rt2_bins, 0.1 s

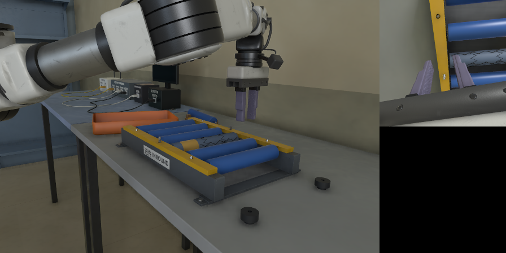R 786 -14 906, 0 -2 -100, -96 -27 1, 35. Base. Camera 342 -560 1043, 45 86 -24, 89 -46 2

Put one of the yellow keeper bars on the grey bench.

0 127 138 124 128 128 121 173 128 128 128
